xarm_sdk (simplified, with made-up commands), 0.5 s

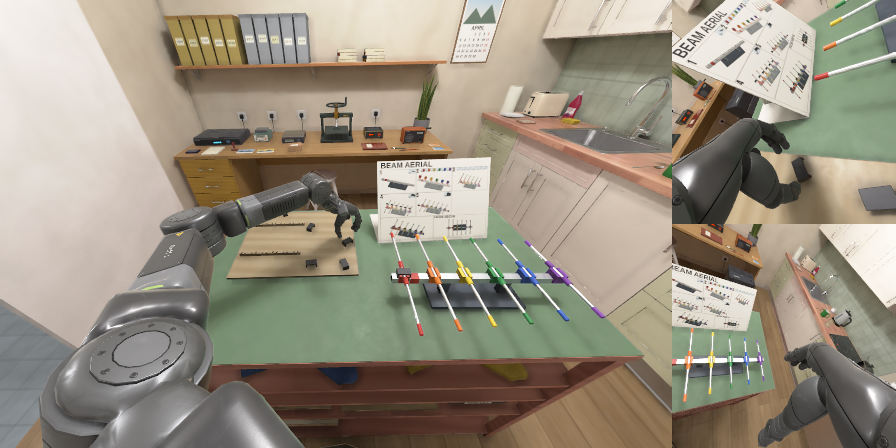R 445 -129 519, 0 0 -100, 100 0 0, 96, tips 15 -12 123, 21 106 124, 4 106 125, -13 107 122, -28 104 102. L 565 401 66, 0 0 -100, -96 27 0, 48, tips 15 -15 124, 23 -78 125, 7 -79 125, -10 -40 66, -21 -40 59. Base. Head 38 36. Camera 75 56 556, 62 50 -61, 62 -79 -2
right.set_servo_cartesian([444.6, -129.5, 519.4, 179.9, 0.1, 90.0])
right.set_gripper_position(850)
right.move_thumb(15.0, -12.0, 123.1)
right.move_index(21.1, 105.6, 124.2)
right.move_middle(3.9, 106.3, 125.3)
right.move_ring(-12.5, 106.7, 121.6)
right.move_little(-28.2, 104.4, 102.2)
left.set_servo_cartesian([565.1, 401.1, 66.1, -179.9, 0.1, -105.7])
left.set_gripper_position(427)
left.move_thumb(14.6, -15.2, 124.3)
left.move_index(23.1, -77.9, 125.0)
left.move_middle(6.6, -78.8, 124.7)
left.move_ring(-9.6, -40.3, 65.8)
left.move_little(-21.0, -39.7, 59.2)
base.move(0.0, 0.0, 0.0)
head.move(38.1, 36.1)

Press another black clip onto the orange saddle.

right.set_servo_cartesian([444.8, -129.3, 519.3, 179.9, 0.1, 90.1])
left.set_servo_cartesian([565.1, 399.8, 29.2, -180.0, 0.0, -106.2])
left.set_gripper_position(424)
left.move_thumb(14.6, -15.4, 124.2)
left.move_index(23.1, -77.8, 125.0)
left.move_middle(6.7, -78.7, 124.7)
left.move_ring(-9.7, -40.3, 65.9)
left.move_little(-20.8, -39.6, 59.2)
base.move(0.1, -0.1, 0.0)
